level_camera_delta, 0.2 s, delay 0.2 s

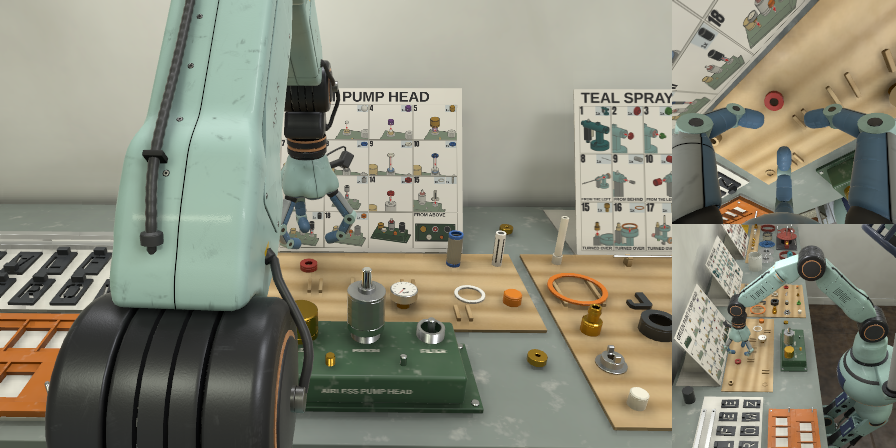R -43 437 807, 1 100 0, 31 0 -95, 48, tips 0 -32 133, 28 16 133, -28 16 133. Base. Camera 501, 0 45 89, 100 0 0

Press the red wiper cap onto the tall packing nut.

R494529515501500501501t500500500i500500500m500501500
